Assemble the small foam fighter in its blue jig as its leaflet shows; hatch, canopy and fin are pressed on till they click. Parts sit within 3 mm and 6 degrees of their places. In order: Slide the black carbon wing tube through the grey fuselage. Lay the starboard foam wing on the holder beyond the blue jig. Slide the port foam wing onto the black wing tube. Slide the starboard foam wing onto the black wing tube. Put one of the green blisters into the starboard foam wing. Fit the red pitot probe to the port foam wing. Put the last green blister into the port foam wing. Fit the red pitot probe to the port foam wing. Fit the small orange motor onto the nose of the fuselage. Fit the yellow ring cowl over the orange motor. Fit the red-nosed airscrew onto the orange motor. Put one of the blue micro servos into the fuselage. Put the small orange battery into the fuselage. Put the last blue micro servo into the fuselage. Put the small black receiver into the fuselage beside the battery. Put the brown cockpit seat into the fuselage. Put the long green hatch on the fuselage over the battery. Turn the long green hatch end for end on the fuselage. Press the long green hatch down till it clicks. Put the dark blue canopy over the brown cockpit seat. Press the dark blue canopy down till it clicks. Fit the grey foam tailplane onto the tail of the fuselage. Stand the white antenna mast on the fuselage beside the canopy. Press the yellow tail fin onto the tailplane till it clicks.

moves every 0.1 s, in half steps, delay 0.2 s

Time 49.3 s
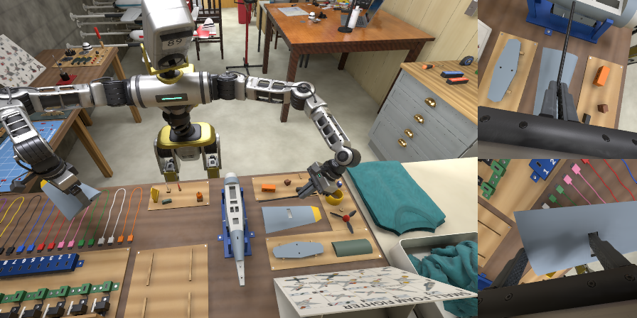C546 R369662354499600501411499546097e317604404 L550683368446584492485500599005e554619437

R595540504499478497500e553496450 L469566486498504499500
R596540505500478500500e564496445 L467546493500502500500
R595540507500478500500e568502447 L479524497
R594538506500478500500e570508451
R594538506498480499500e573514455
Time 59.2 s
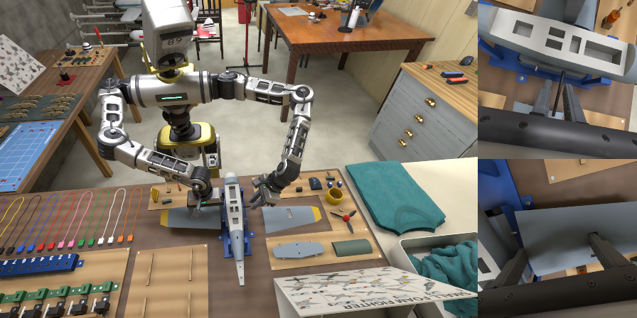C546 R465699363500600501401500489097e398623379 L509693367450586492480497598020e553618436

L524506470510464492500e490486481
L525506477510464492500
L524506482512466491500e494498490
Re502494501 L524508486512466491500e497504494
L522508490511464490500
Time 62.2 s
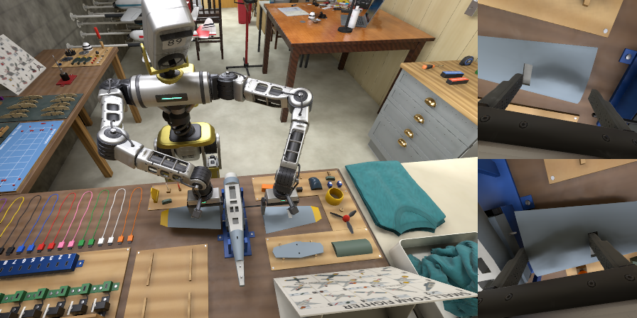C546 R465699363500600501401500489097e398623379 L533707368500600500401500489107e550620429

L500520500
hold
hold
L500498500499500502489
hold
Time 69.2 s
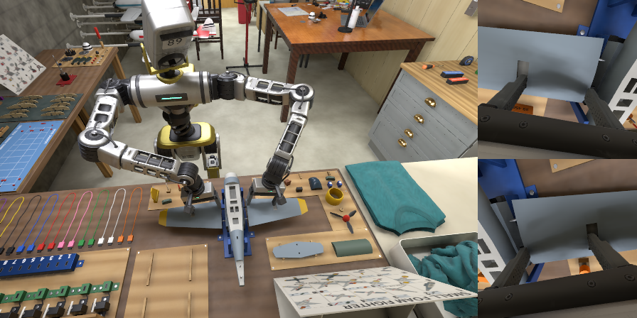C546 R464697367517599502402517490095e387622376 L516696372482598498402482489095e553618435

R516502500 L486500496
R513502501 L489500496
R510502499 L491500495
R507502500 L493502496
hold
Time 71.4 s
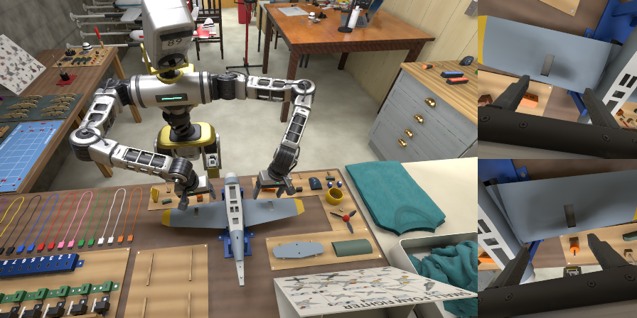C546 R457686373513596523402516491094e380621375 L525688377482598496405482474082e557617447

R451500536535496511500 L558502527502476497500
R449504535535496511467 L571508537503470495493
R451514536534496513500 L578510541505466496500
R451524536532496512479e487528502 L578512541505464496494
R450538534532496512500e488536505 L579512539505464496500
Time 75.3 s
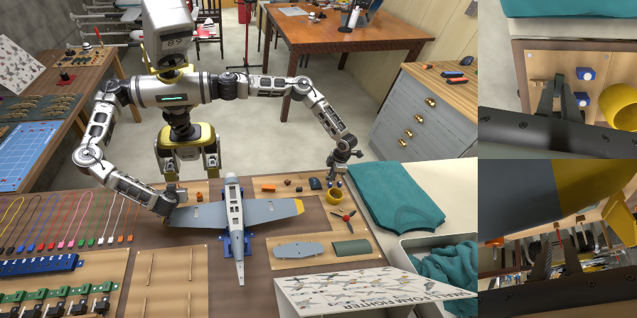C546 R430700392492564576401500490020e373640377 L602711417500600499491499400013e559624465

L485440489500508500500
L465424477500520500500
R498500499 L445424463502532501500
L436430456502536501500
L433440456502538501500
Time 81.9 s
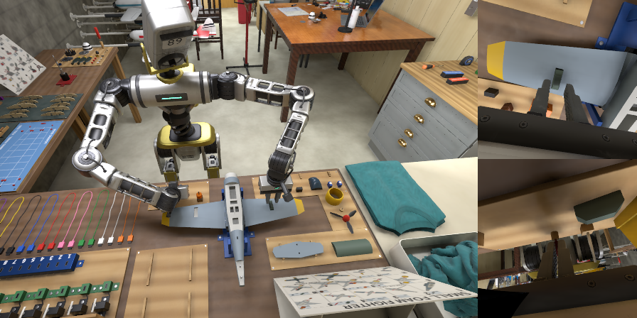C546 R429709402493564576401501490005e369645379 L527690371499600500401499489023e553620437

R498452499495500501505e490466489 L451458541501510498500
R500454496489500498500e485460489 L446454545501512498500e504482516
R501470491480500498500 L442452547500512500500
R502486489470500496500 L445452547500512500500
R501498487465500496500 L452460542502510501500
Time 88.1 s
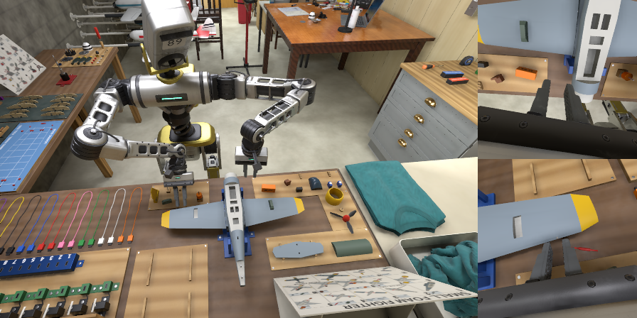C546 R438700372507576436401500490018e383619376 L506673389500600500400500505023e555614442

R493476540501504498503
R487474546507514495503e503494502
R483482534511524493500
R480492518515530490500
R481498509517532491500
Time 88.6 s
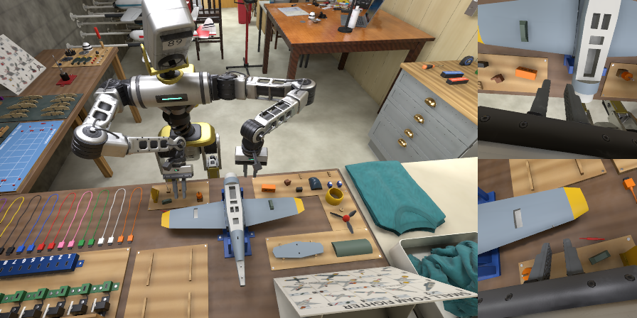C546 R436696380503579439400503499021e383618376 L506673389500600500400500505023e555615442

R481502505517534491500
R482504503516534488503
R481504501516534488500e472508500
R480504502515532490500
R482504503515532490500
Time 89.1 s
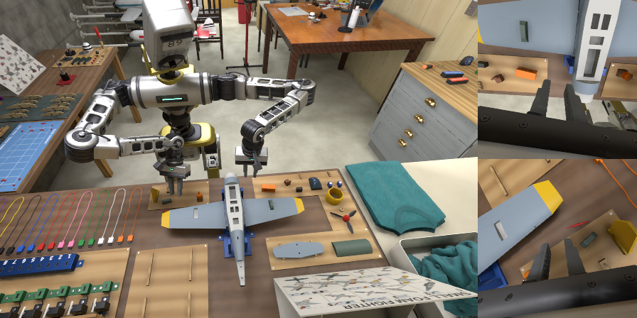C546 R430696382494588452406511531024e375622375 L506672389500600500400500505023e555614442

R484504504516532488500
R485502503516534488500
R485502503517534491503
R484504504517532491500
R484504504516532488500
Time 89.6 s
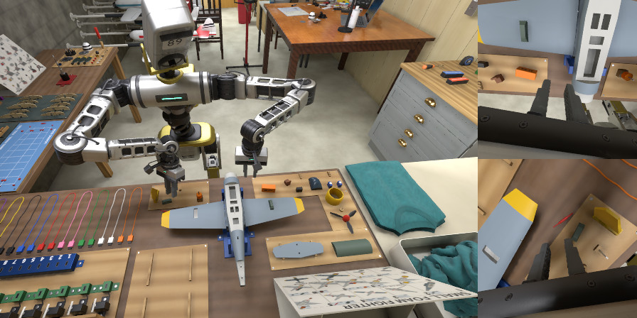C546 R426697383491594469421512560027e366625376 L506673389500600500400500505023e555614442

R485502503516532488500
R485502503515532490500e464506507
R485502503515532490500e465502508
R485502503517534491503
R485502505518534489500
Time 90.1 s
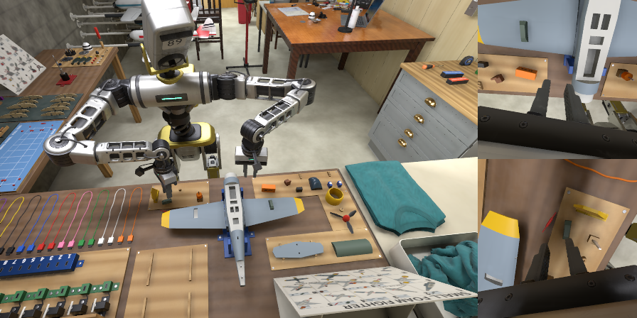C546 R422697384493599485444508582027e356628378 L506673389500600500400500505023e555614442

R486504504516532488500
R489518503512526491500
R492534502507518495500
R496532502504508498500
hold
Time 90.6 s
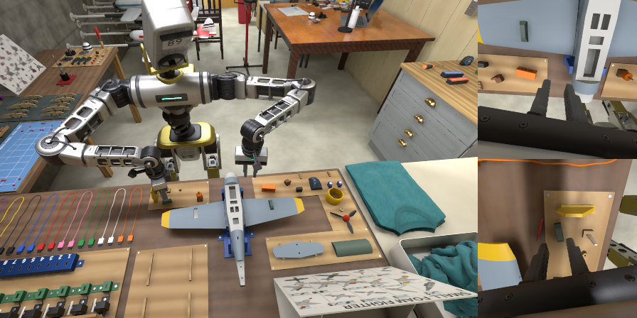C546 R418702385500600500468500595030e348632381 L506673389500600500400500505023e555614442

R500502500500500500500
hold
hold
R500512500
R497530501500498500500
R497540501
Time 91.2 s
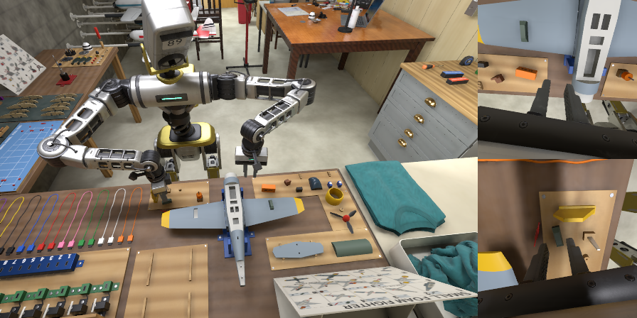C546 R418704385500600500469500595030e348634381 L506673389500600500400500505023e555614442

R498540499
R500526500
R500510500
hold
R502500501500500500470
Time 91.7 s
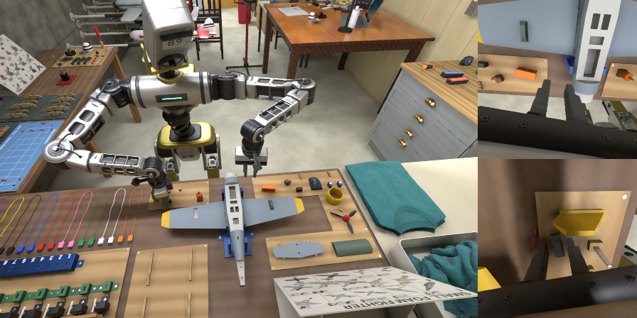C546 R418712385500600500468500595030e348638382 L506673389500600500400500505023e555614442

hold
R500500500
hold
hold
hold
hold
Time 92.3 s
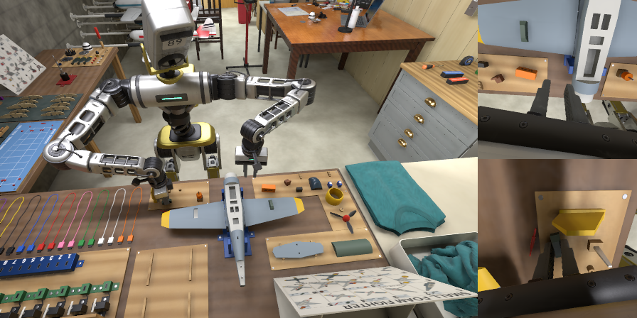C546 R418712385500600500468500595013e348638382 L506673389500600500400500505023e555614442

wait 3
R503470499500496500500e499478495
R507438495500490500500e501462491
R516422488500480500500e509456489
R523424484502470501500e517454487
R528432479502464501500
R529444478500462500500
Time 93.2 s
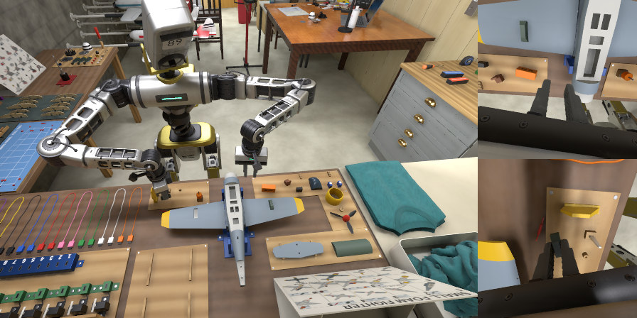C546 R421697382500600500455500589013e350629379 L506673389500600500400500505023e555614442

R529460478500462500500
R529472478500462500500
R529480478500462500500
R529486478500462500500
R528494479500464500500
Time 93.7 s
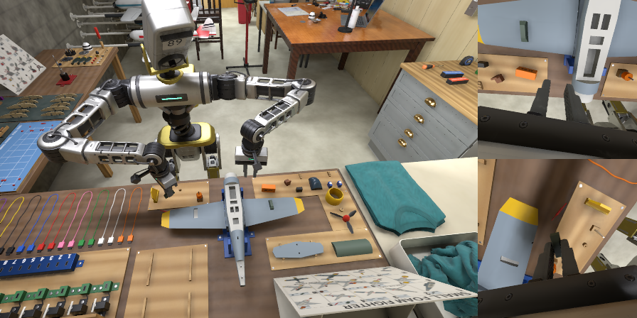C546 R429686376500600500426500567013e357624377 L506673389500600500400500505023e555614442

R528498479498464499500
R528500479498462499500
R528500479500462500500
R529500478500462500500
R529500478500462500500e527494497
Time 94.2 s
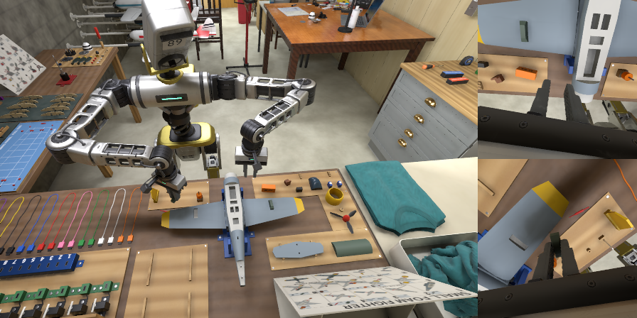C546 R437685371500600500407500538013e365624376 L506673389500600500400500505023e555614442

R528500479500464500500
R528500479498464499500
R529502478498462499500
R528508479500464500500
R520524486500474500500
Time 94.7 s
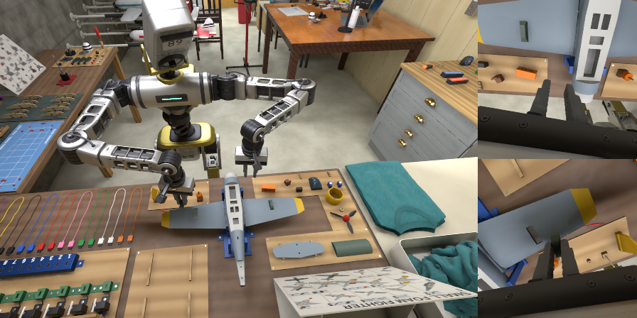C546 R444686365500600499400500504013e373623375 L506672389500600500400500505023e555615442

R511538493500484500500
R505528496
hold
R500502500
hold
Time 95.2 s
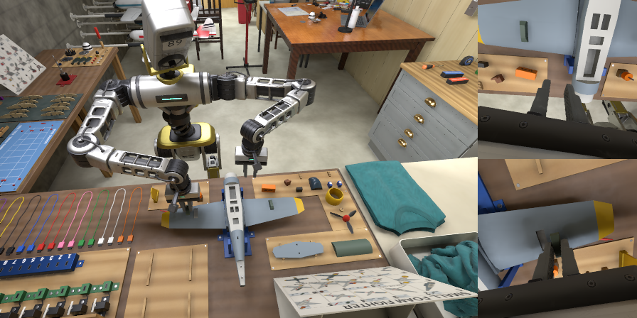C546 R448691363500600500401500490013e377627375 L506673389500600500400500505023e555615442

hold
R500498500
hold
hold
R500498500
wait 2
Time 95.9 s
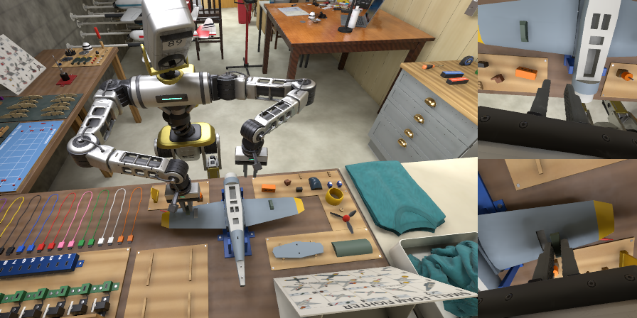C546 R447691363500600500401500490013e377627375 L506673389500600500400500505023e555615442

hold
R517504498496496486500
R532508498493494473500
R531512499493496473500
R522514499496496479500e483512502
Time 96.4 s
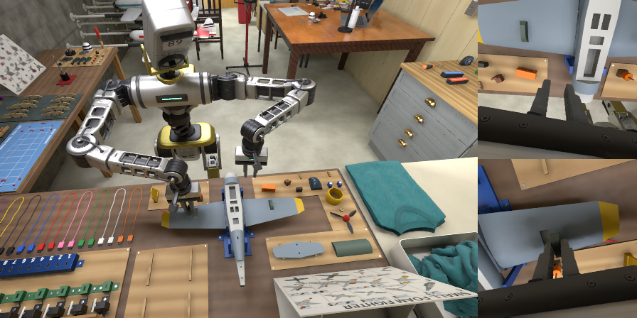C546 R451692362509600497401509488013e375629375 L506673389500600500400500505023e555615442

R513510501498498487500
hold
R500502500
hold
hold
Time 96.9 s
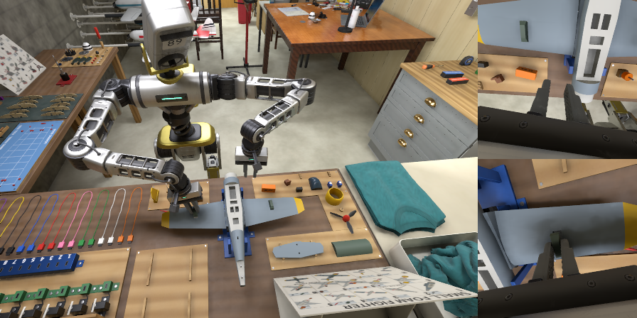C546 R454694362520598495403519486013e373630376 L506673389500600500400500505023e555614442

R498502499499500502500
R498506499
R497504501
R495502504501500503500
R496500502503500511500
R502502501505500519500
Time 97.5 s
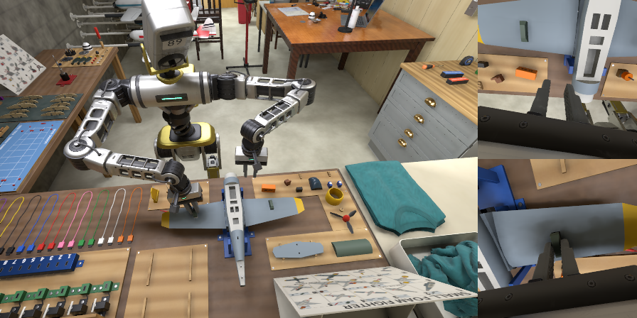C546 R453695363518598495403517486013e373631376 L506673389500600500400500505023e555614442

R503504499505500524500
R503504499506500522500
R501504498504500514500
R501506498
R500506500
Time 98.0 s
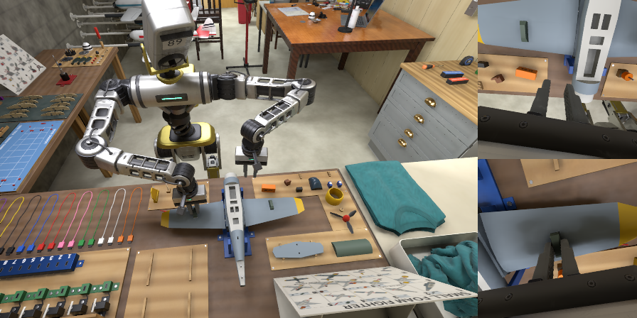C546 R454696362501600500401501486013e383629376 L506673389500600500400500505023e555614442

R502506501
R503504502500502500500
R505502503
R502500504500502500500
hold
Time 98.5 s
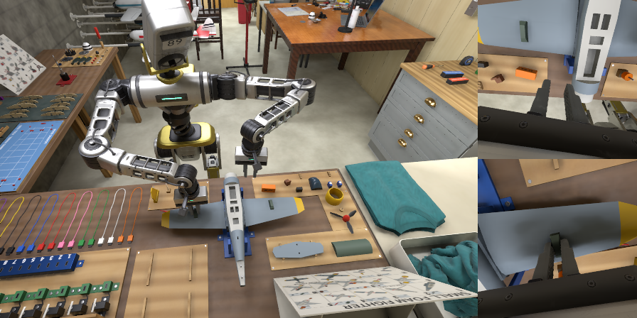C546 R454697363501600500401501487013e384630376 L506673389500600500400500505023e555614442

hold
hold
hold
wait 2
R500502500
hold
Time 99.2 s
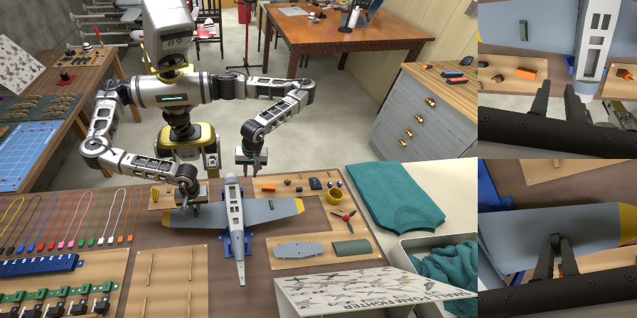C546 R454697363501600500401501488013e384630376 L506673389500600500400500505023e555614442

hold
hold
R500500500500500500511
hold
hold
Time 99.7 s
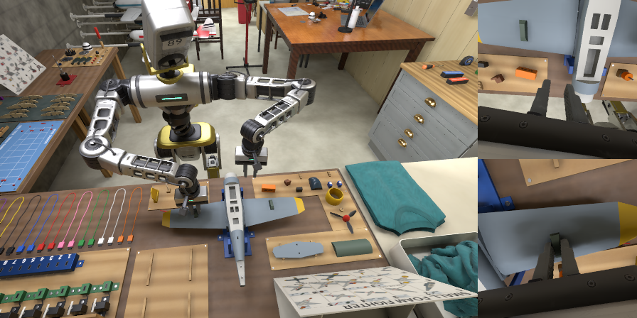C546 R454697363501600500401501488013e384630376 L506673389500600500400500505023e555614442

hold
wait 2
R501488503504500500500
R500466512509500501503
R500462523517500503506
R497478537527500504500
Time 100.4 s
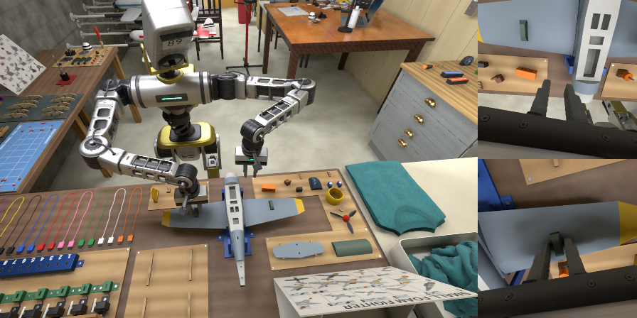C546 R454694364501600503401501488027e384629376 L506673389500600500400500505023e555614442

R498494547536500505504
R497500549538500506500
R497500549536500505504e511516504
R499502550537500503500
R499512541532500505500
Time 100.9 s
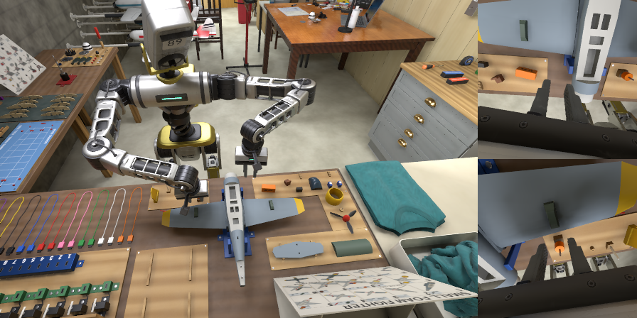C546 R454691376496594533401500488038e386632377 L506673389500600500400500505023e555614442

R497532529523500504500
R498534515512500503500
R500518507
R502504501500500500503
R500500500
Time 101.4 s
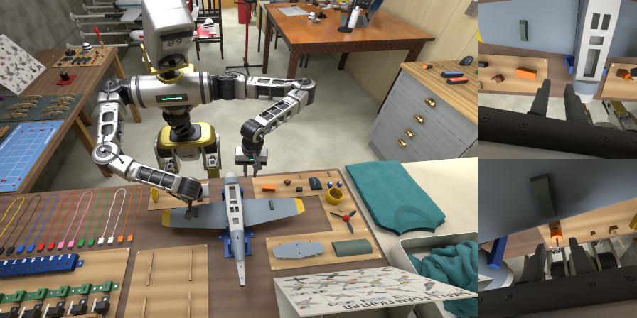C546 R453696383494587550401500488038e389639379 L506673389500600500400500505023e555614442

hold
hold
hold
R500514507
R500528516
R499534522
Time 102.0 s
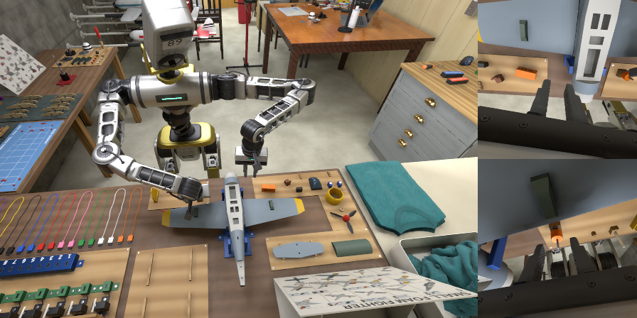C546 R453698383494587549401500488041e389639379 L506673389500600500400500505023e555614442

R498532520501502498500
R499530518
R497528517
R500518512
hold
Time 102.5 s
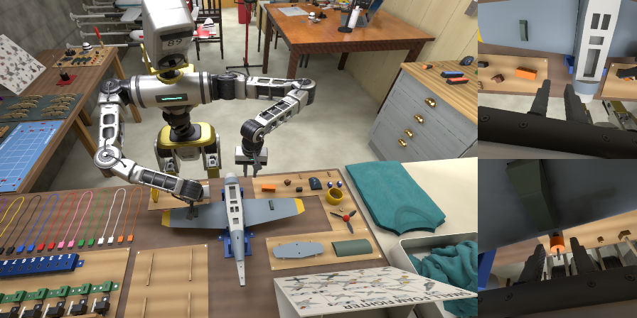C546 R453706388495587550401501489041e388644380 L506673389500600500400500505023e555614442

hold
R500498500500500500460
hold
hold
hold
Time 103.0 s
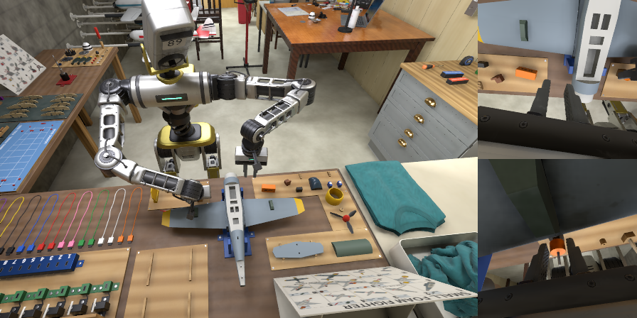C546 R453707389495587550401501489023e388645380 L506673389500600500400500505023e555614442

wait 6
R500500500500500500514
hold
hold
hold
hold
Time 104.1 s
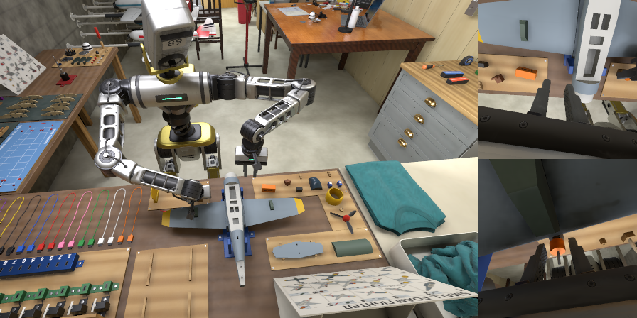C546 R453707389495587550401501489036e388645380 L506673389500600500400500505023e555614442

hold
R501488491
R501464478
R498452471498508503497e497464489
R490460473494520506500
R483476481492530507500
R481490489490534508500
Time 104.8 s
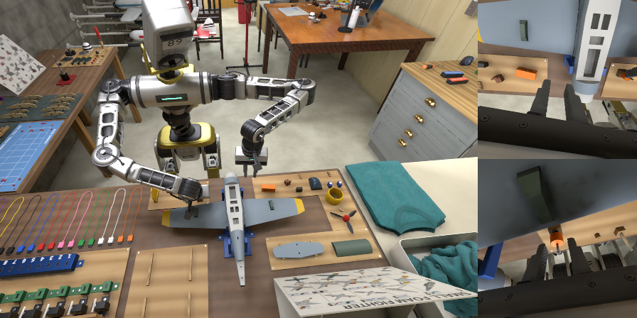C546 R452699384496588548400498496033e386639378 L506673389500600500400500505023e555614442

R481498493490534508497
R479502497490534508500
R477504496490534508500
R477504496490534508500
R479504497492532507496
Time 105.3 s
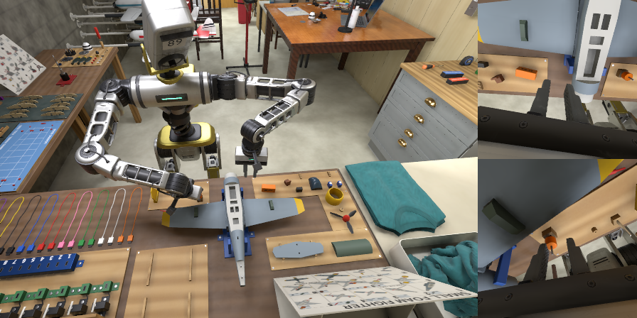C546 R447698382504592540404492528030e375637377 L506673389500600500400500505023e555614442

R479504497490532508500
R480502495490534508500
R478502494490534508500
R477504496490534508497e472484500
R477504496490534508500
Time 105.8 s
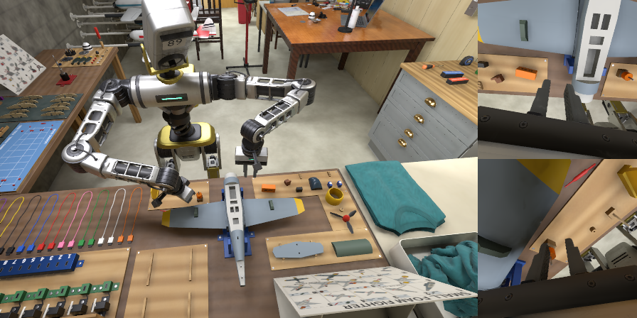C546 R441699381508595529419489557026e366635377 L506673389500600500400500505023e555614442

R477502496490534508500
R477504496490534508500
R477504496490532508496
R477502496490532508500
R477502496489534507500
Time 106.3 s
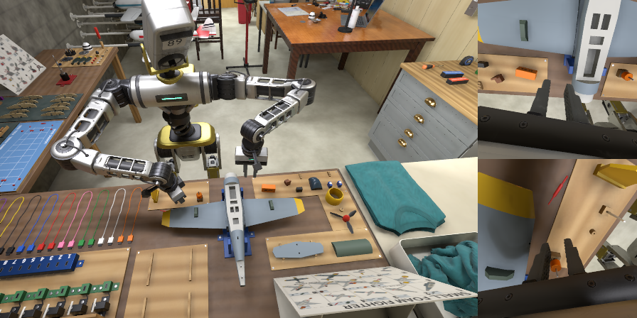C546 R435700380508598518442490581019e360632377 L506673389500600500400500505023e555614442

R475504495489534507500
R475504495490534508496
R474502497490534508500
R479502497492530507500
R486504496494520506500
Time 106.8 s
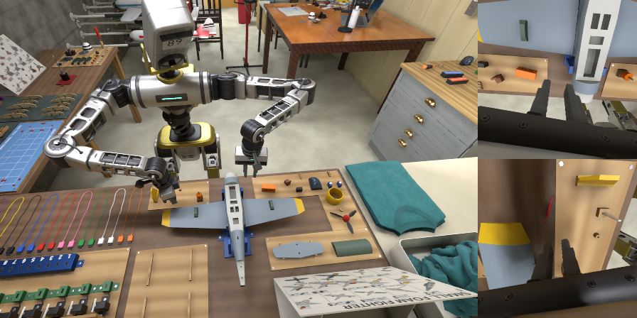C546 R428700378505600506471495595015e355630378 L506673389500600500400500505023e555614442

R494504499497514505500
R504502505496508502500e497564512
R499502502496510502500e487638539
R482516487496516502497e488634549
R479534476497514505500e493574533
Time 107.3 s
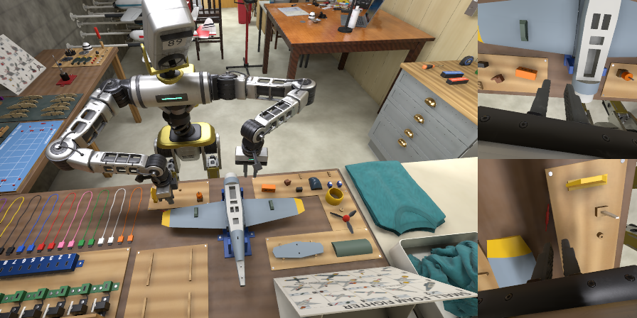C546 R427701379502600502484499599015e354644382 L506673389500600500400500505023e555614442

R491534481498508503500
R499516490
hold
hold
hold
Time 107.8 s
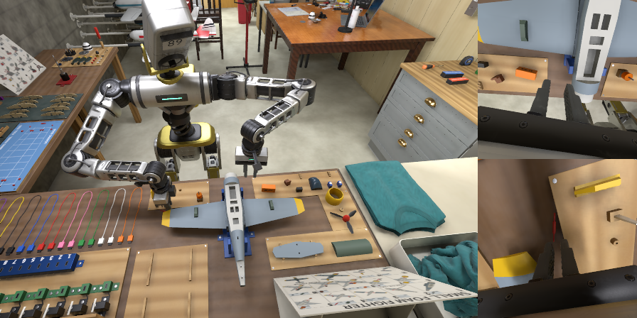C546 R424706375500600500491500600012e353654386 L506673389500600500400500505023e555614442

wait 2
R502518497
R502536492
R502540492
R500532496
R498524499
R500516500
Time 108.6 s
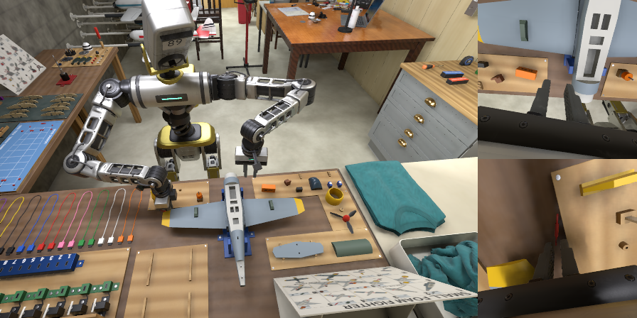C546 R424713373500600500491500600012e354657387 L506673389500600500400500505023e555614442

R500510500
hold
hold
R500502500
R500500500500502500497
R500498500
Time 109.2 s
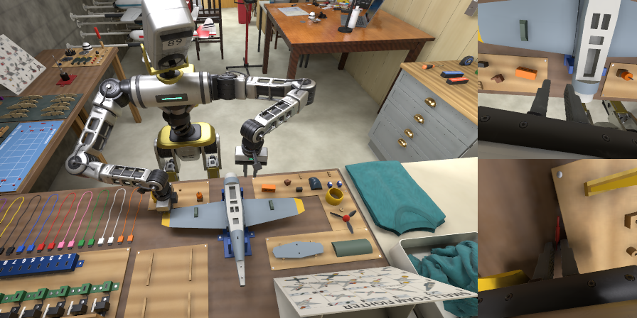C546 R424716373500600500491500600012e354658388 L506673389500600500400500505023e555614442

R500498500500500500497
hold
R500500500500500500497
hold
hold
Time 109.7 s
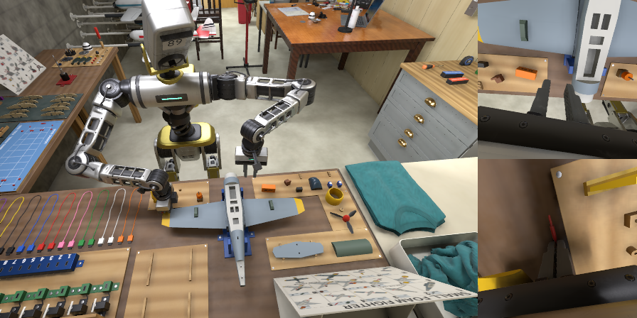C546 R424715373500600500492500600002e354658388 L506673389500600500400500505023e555614442

R500500500500500500508
hold
hold
hold
hold
R500500500500500500510
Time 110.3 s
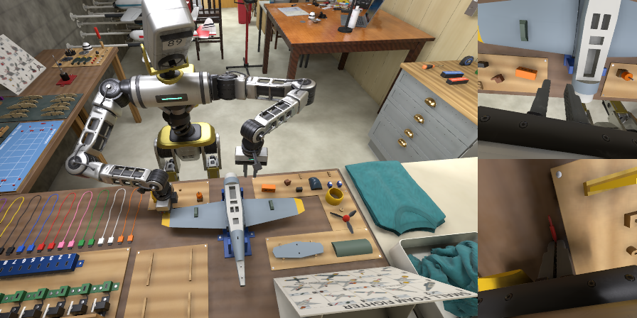C546 R424715373500600500492500600002e354658388 L506673389500600500400500505023e555614442

hold
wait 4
R494500499
R485500498
R478500499
R475500499
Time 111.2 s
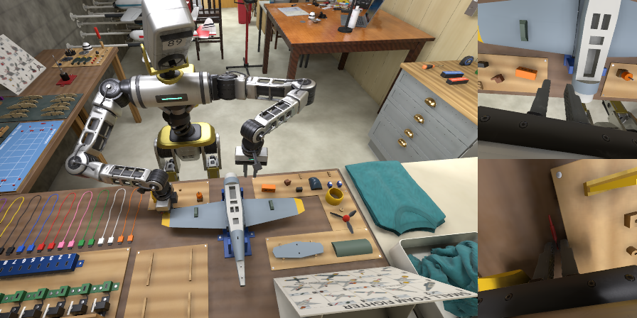C546 R423715373500600500492500600012e352657388 L506673389500600500400500505023e555614442

R480500498
hold
hold
hold
R500500500500500500497
